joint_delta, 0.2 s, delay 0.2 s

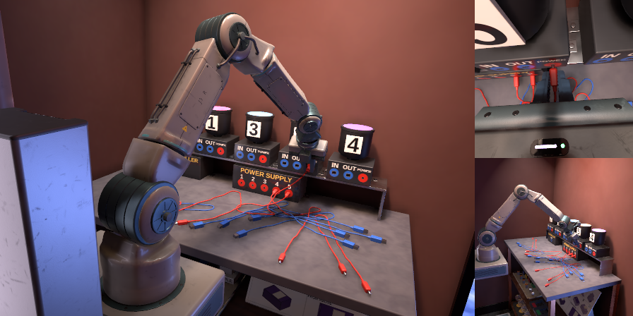R joints 6 33 -18 97 -129 -27 120, 680 -178 148, 56 0 -83, 0 -100 -1, 12. Torso joints 511. Base. Camera -385 -375 502, 88 37 -30, 41 -91 6

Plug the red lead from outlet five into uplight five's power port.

R506513513486521520487489 B500500500
